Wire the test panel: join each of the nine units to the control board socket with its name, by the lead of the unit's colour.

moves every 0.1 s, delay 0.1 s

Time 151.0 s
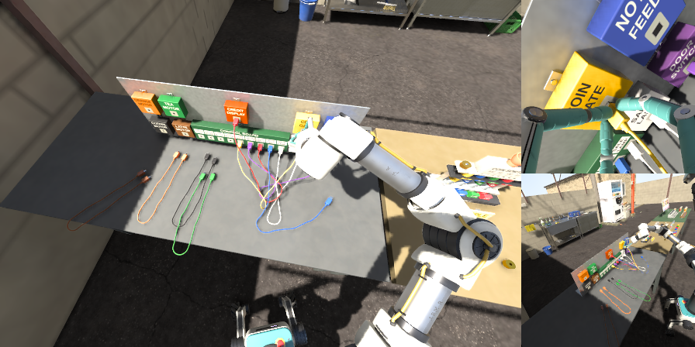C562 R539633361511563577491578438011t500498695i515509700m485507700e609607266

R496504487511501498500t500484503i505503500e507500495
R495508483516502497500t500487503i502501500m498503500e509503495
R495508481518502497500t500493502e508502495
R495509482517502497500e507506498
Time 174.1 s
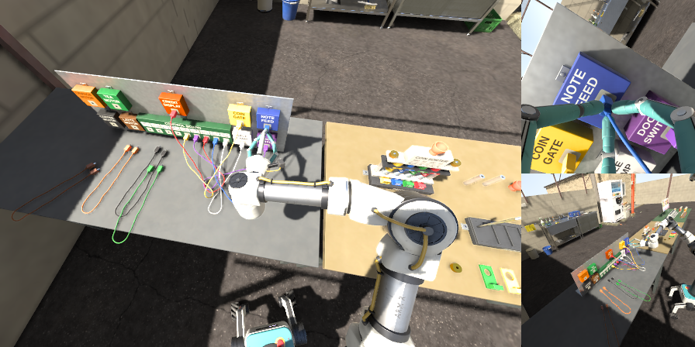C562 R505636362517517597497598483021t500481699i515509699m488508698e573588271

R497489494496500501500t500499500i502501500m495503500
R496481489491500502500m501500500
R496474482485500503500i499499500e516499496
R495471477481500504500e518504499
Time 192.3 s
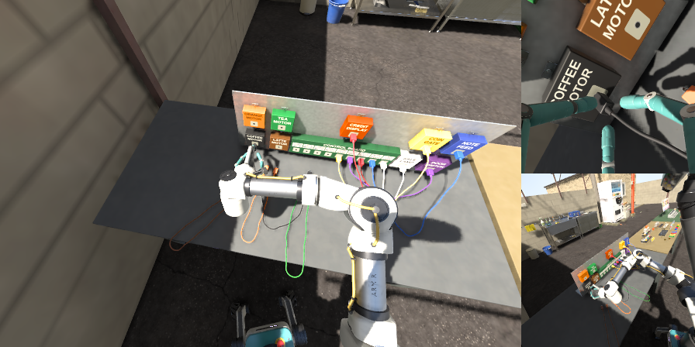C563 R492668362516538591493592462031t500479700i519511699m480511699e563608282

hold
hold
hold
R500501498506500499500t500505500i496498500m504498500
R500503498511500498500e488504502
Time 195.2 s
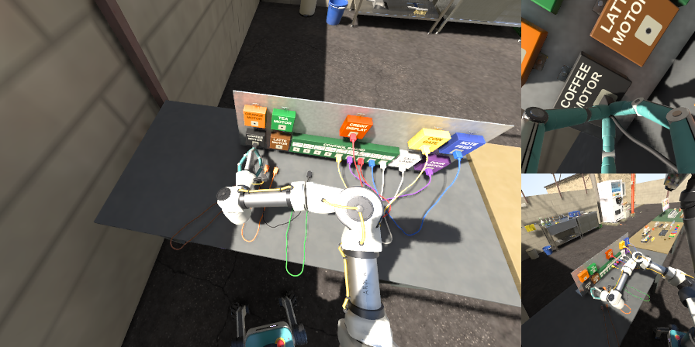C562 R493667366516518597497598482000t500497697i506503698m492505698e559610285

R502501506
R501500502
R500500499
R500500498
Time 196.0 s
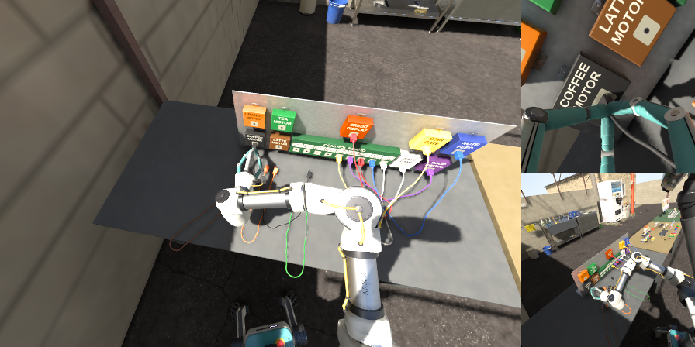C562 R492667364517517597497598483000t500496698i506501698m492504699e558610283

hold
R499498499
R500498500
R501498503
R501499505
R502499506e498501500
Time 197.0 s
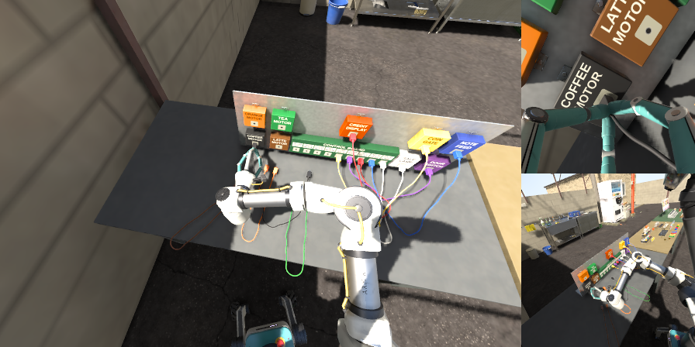C562 R492667366516518597497598482000t500497697i507502698m492505699e558610284

R505501514
hold
hold
R503501508m513491495
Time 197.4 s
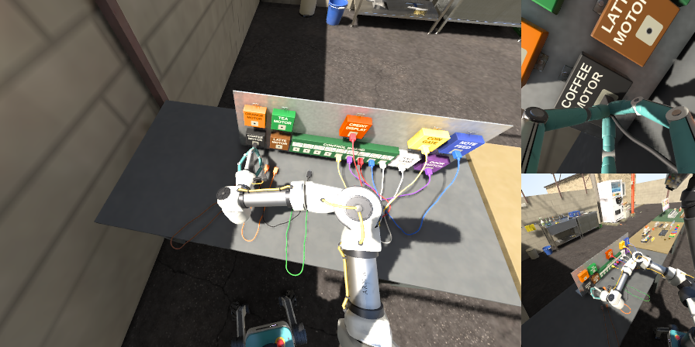C562 R493667367516518597497598482000t500497697i507502698m493505698e559610285

R501500503t500502499i492498498m508495497
R500500501t500491501i503504500m497501499
R499499499t500483502i511508502m490505501
Rt500483502i512510502m489507501
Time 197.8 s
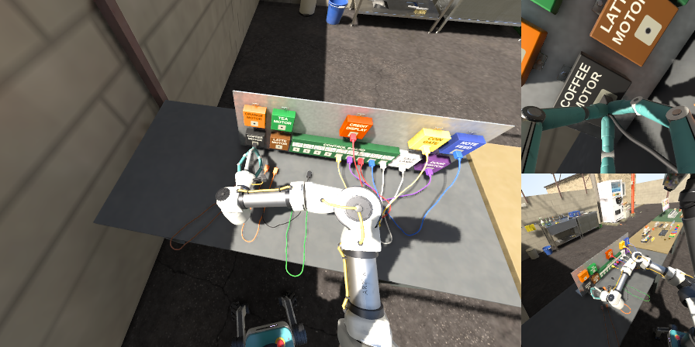C562 R492667365517518597497598482010t500488698i510504698m489506698e558610284

R499496497i512509502m490506502
R498489493498501501500t500497501i504503501m496502501
R498482489494502502500i501500500m500500501
R505474481490503503500t500501500i498499500m501499500
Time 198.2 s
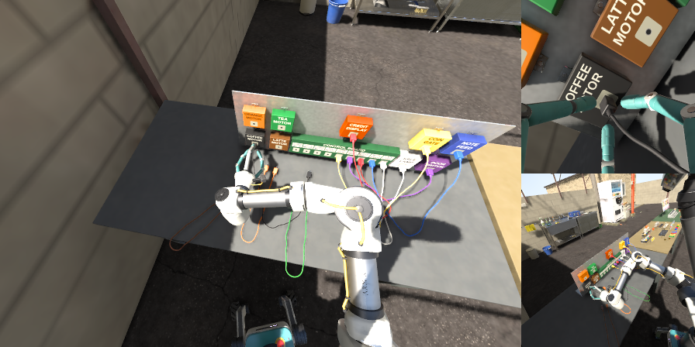C563 R492665364517520596496598480032t500478700i520512700m480511700e558608282

R514472474486503503500
R528479469483504504500e538481489
R539488468480504505500
R546496468479505505500
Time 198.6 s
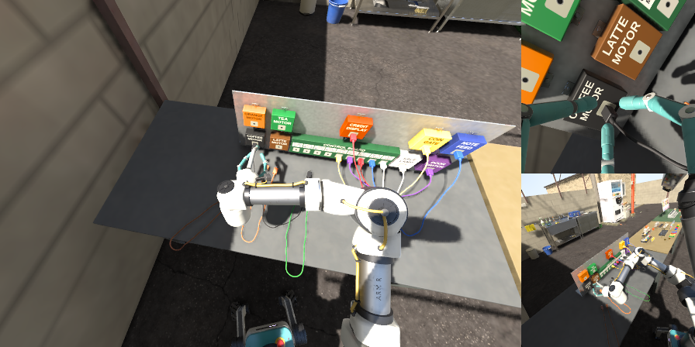C562 R500659355520538590491593464030t500479700i518511700m481510700e569602279

R548502469479505505500
R541513475480505505500
R531524483482504505500
R518531492484504504500
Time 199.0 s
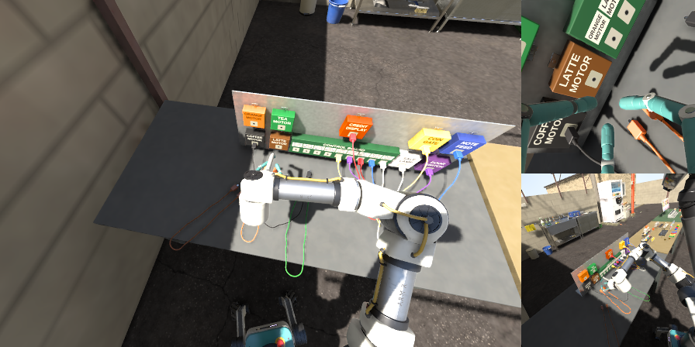C562 R514664346521558578483581444030t500479700i518511700m481510700e585603276

R509532498486503503500e507516505
R502526501489503502500e502513506
R500520501492502502500
R499512501
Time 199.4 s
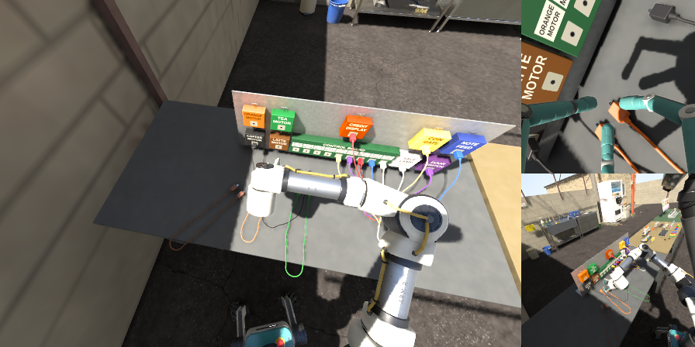C562 R516675345522570568479572434030t500479700i518511700m481510700e587607278

hold
hold
hold
R499502504
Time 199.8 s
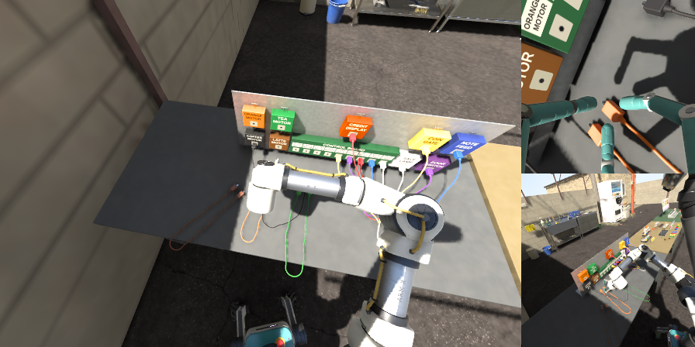C562 R516676345522571567478571433030t500479700i518511700m481510700e587608278

R498506509500500499500
R497511511
R497515510
R498514506
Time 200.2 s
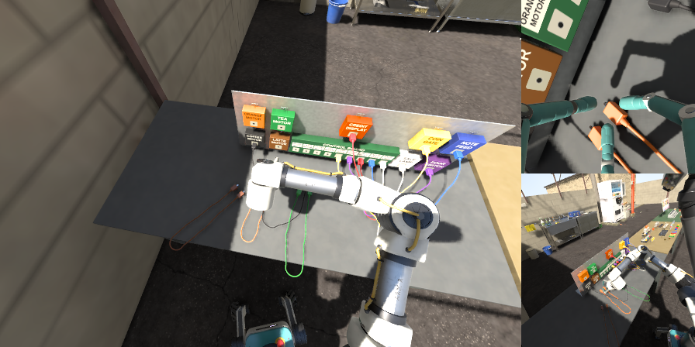C563 R516680348522571567478571432030t500479700i518511700m481510700e585610279

R499511502
R499506500
hold
hold
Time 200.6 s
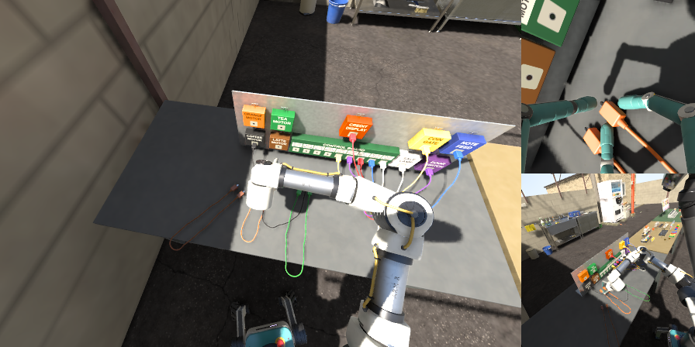C562 R516683349522571567479571433028t500479700i518509699m482509699e585612280

Rm500502500
R500501499m500503501
hold
Rt500505500i495500501m504500501
Ri495499500m505499500
Rt500505500i495499500m505499500
Rt500505500i495499500m505499500
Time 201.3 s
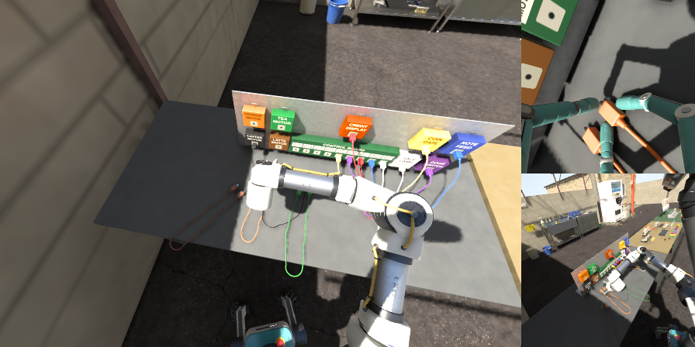C562 R516683349522571567479571433020t500483700i515507699m485507699e585612280

Rt500505500i499501500m501502500
Rt500505500m500502500
Rt500505500i500502500
Rt500501500i499501500m501501500
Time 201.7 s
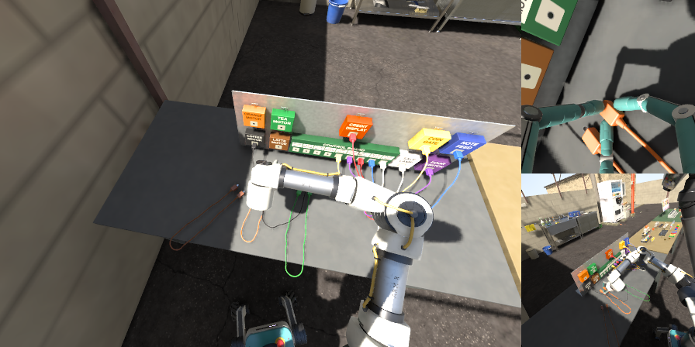C562 R516683349522571567478571433014t500490699i514506699m486506699e585612280

Rt500506497i490496497m510496497
Rt500512495i482491493m519491493
Rt500517493i476488490m524488490
Rt500515494
Ri477490490m523490490
Rt500513495m524490490
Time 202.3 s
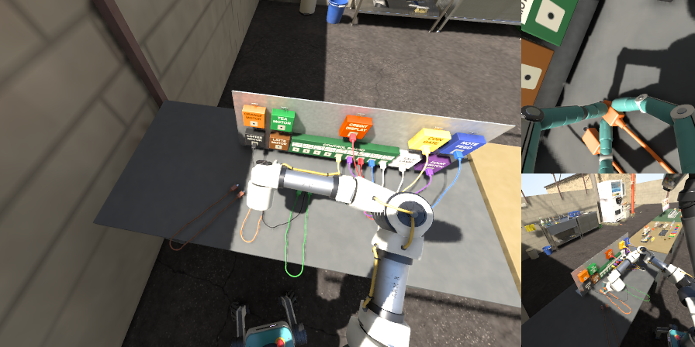C562 R516683349522571567478571433010t500493697i512505699m487505699e585612280

Ri476490490
Rt500512496m524491490
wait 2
R499495499
R499486499t500511496i476491490m525491490
R499473499501499500500
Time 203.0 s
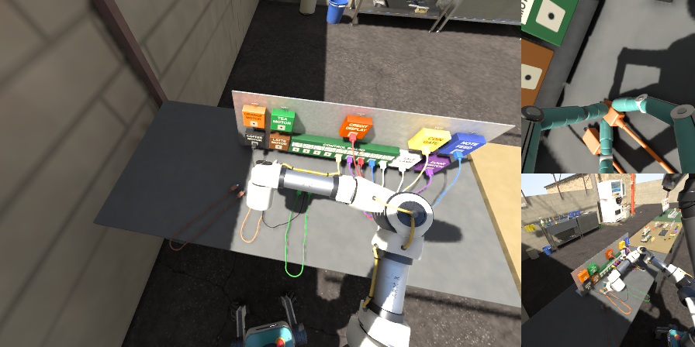C563 R516682349522571567479571433009t500494697i512505699m487505699e585612280

R500458498503496499500i475491489m525491489e508485491
R508452497505494499500e519481485
R523452497507492498500
R537463498507492498500
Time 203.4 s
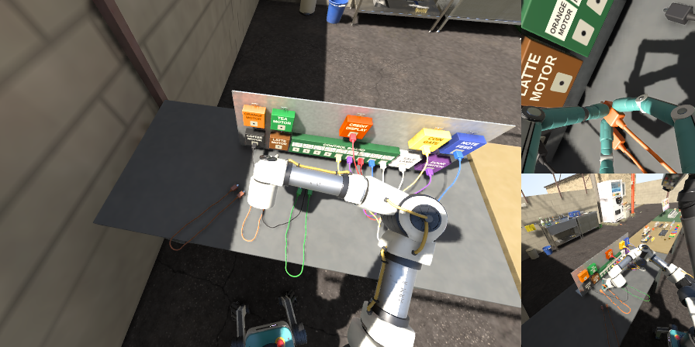C563 R518668349519567571483574435009t500495697i512505699m487505699e590606276

R548479499507492498500t500509497i474492489
R545494506506494499500
R536502514m526492489
R522504519i475492490m525493490
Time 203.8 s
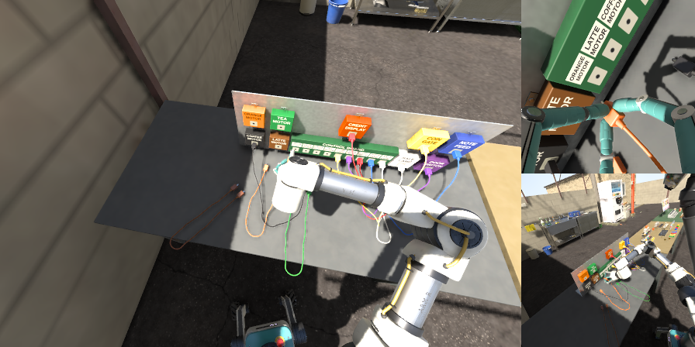C562 R532663352514562577489579439009t500495697i512506699m487505699e606609269

R512505520500500499500
R505504515
hold
Rt500507498i474493490m526493490
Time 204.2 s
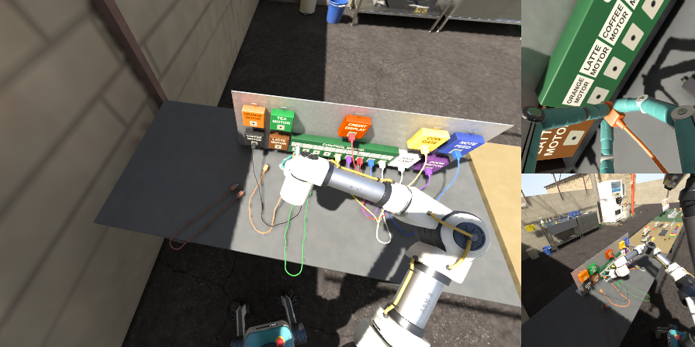C563 R535665358514562577489579439009t500495697i512506699m487506699e608611269

hold
R499499499
Ri474493489m526493489
Re500499500
R499500502t500506498
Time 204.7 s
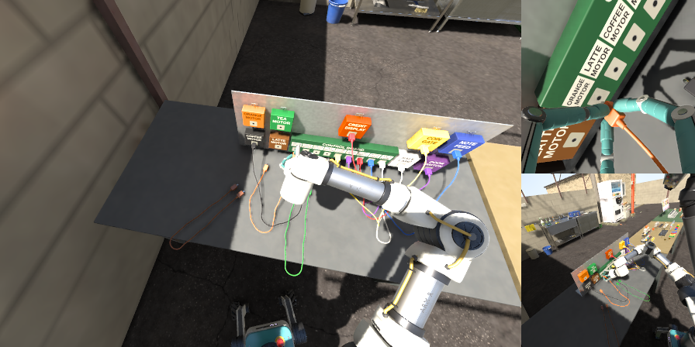C563 R535666358514562577489579439009t500495697i512506699m487506699e608611269

R500501505501499501500m527493489
R500501506
R501501506i473493489
R500499505t500505499
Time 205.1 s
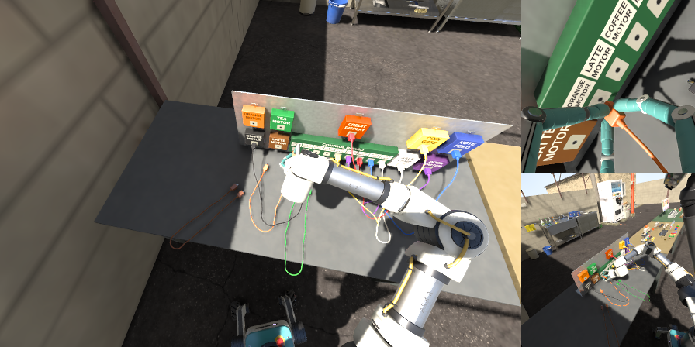C563 R536666360513561578489579440009t500495697i512506699m487507699e608611269

R500498504
R501499504
R501499504
R501499504
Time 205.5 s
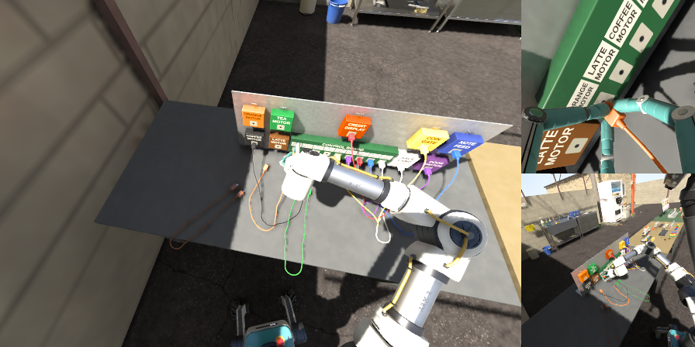C562 R536666362513561578489579440009t500496698i512507699m487507699e608612270

R501499505t500504499
hold
Rm528492488
hold
Ri472492488
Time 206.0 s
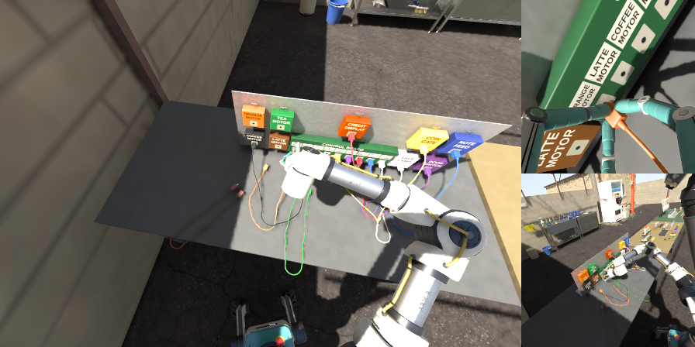C562 R536666363513562578489579439009t500497697i512508699m487508699e608612270

hold
hold
R501500505t500502499
R502500507m528492488
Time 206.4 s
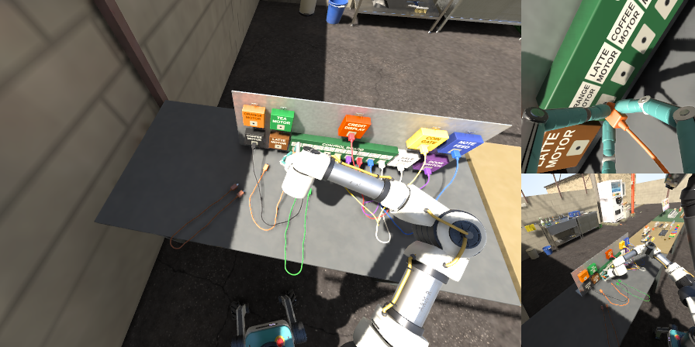C562 R536666363513562578489579439009t500497697i512509699m487509699e608612270

R503500508
R502500508
R502499507m528491489
hold
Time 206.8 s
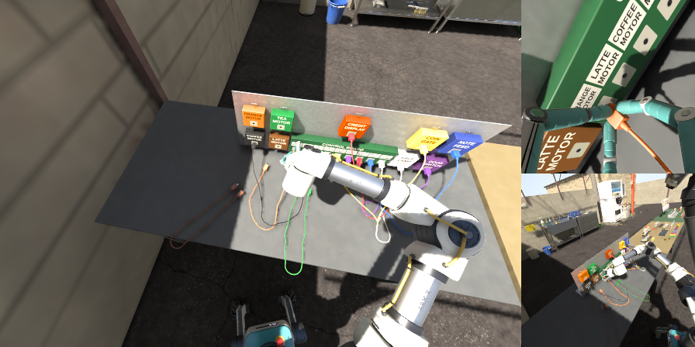C562 R537667364513562578489579439010t500499696i512511699m488511698e608613271

hold
Ri473490489m526490489
R501500503i487495496m513495496
R499499501i500500501m500500501
R499499500t500499500i501500500m499500500
R498499499t500497500i501500500m499500500
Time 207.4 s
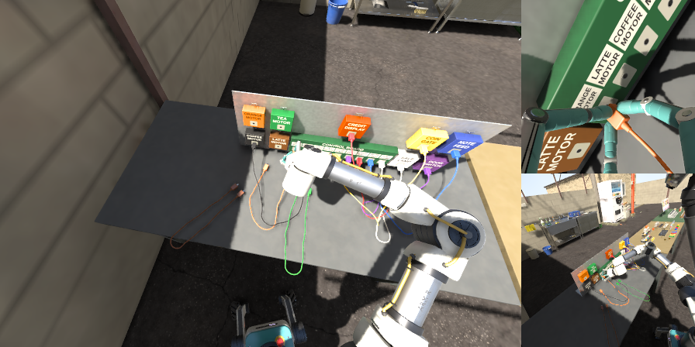C562 R537666364513562578489579439012t500499696i514512700m486512699e608612270

Rt500496500i501501499m499501499
R498499497t500496501i502502500m498502500
R498502493505500499500t500487502i507503500m494503500
R497506487510500498500t500486502i506501500m494501500
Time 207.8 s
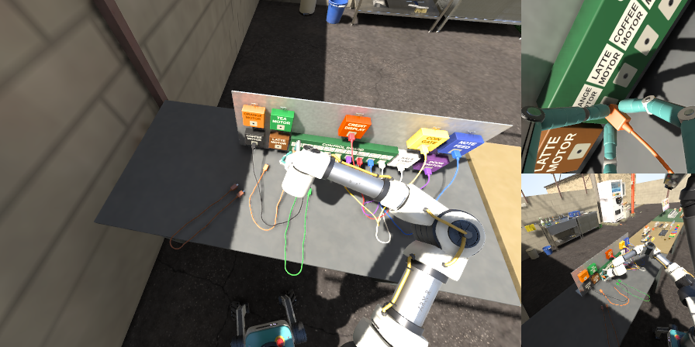C562 R536666364513561578489579440018t500494697i516513699m484513699e608612270

R496509482515500497500t500488502i504499500m497499500
R496510480517500496500t500494501i499498500m500498500e499504503
R496510481517500497500t500497501i498498500m502497500e496503505
R496508484515500497500i498498500
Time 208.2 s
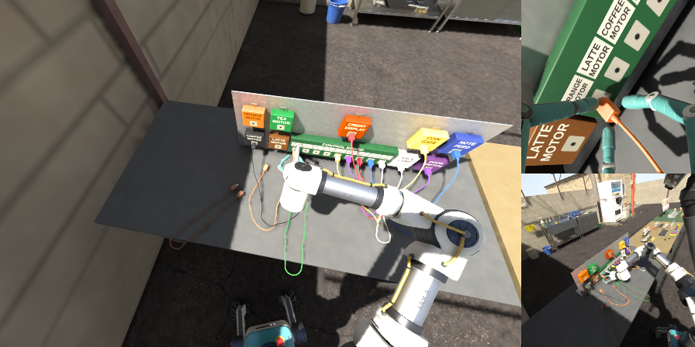C562 R536668358515547587492588453032t500480699i520512699m480512699e608612269

R497504490
R498498493505501499500
hold
hold
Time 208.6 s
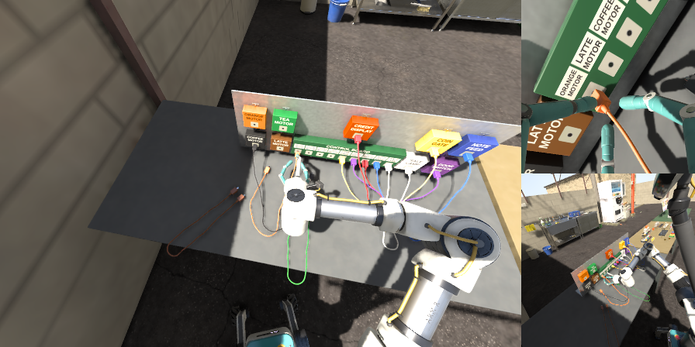C562 R536664350516537591493593463030t500479699i519511699m481511699e607608265

hold
hold
R499501499506500499500t500505500i496498500m503498500
R500503499512500498500
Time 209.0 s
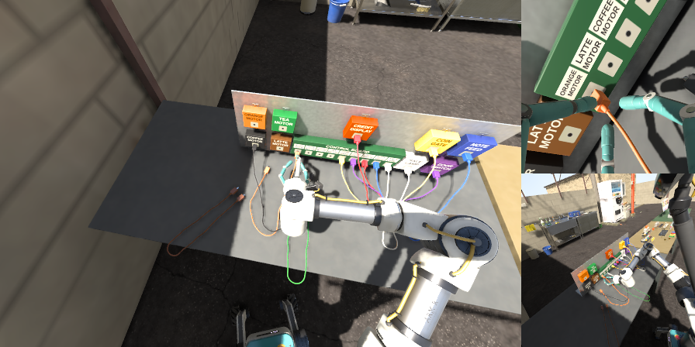C562 R536665350516536592493593464028t500480699i518510699m482510699e607608266

R500505498516500497500t500505500i496498500m503498500
R500504498516500496500t500505500i496498500m503499500
R499502498512500497500t500505500i497498500m503499500
Rt500505500i497498500m503499500
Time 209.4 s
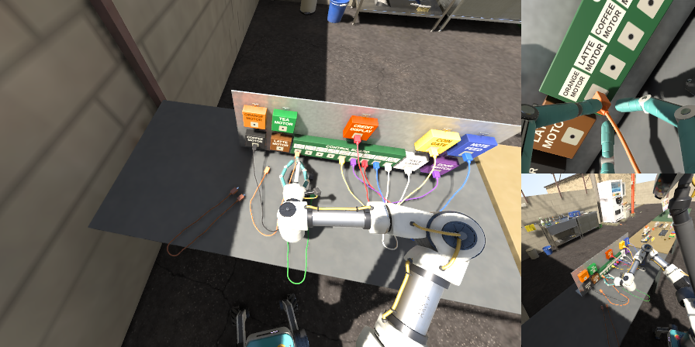C562 R536665350517520597497598481017t500487699i513508699m486508699e604611269

Rt500505500i497498500m503498501
Rt500505500i497498500m503498501
R499499500t500505500i497498500m503498500
Rt500505500i497498500m505497500
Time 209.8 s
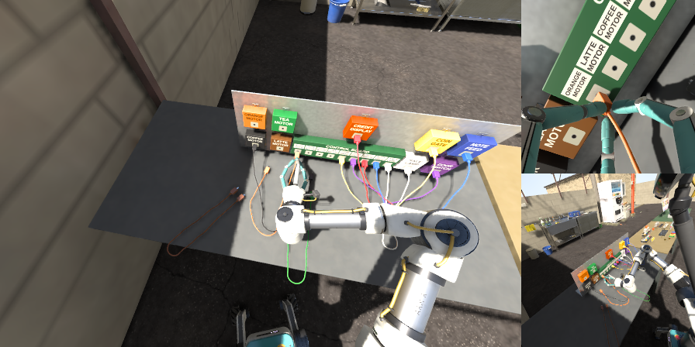C562 R536665350517517597497598483007t500492700i509505699m489506700e603612269

R499497501t500505500i497498500m505497500
R500495501t500499500i496498500m501500500
R500493502i496498500m500500499
R500493502t500503499i498499499m505497498
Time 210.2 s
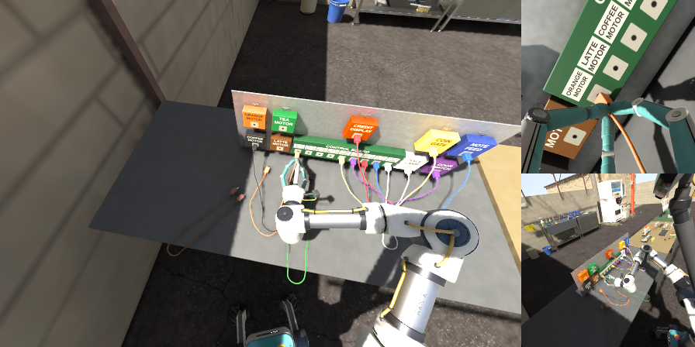C562 R536665350517518597497598483004t500495699i507504700m490506700e604612269

R501494504t500508498i493496497m511493496
R501496506i492495496m512493496e502499499
R502497508e503499499
R503497510
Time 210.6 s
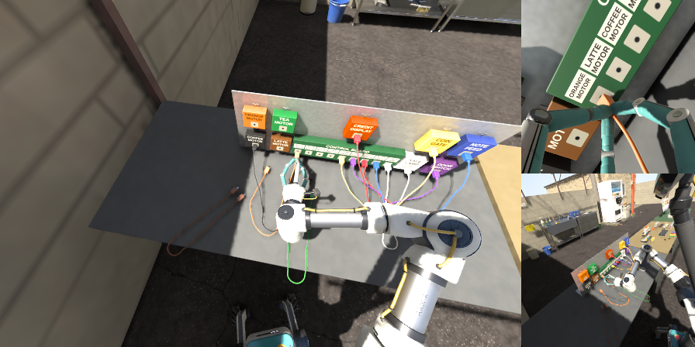C562 R536664351517518597498598482001t500499698i508505699m491505699e604611269

R504497512
R505498514
R505497516
R505497516
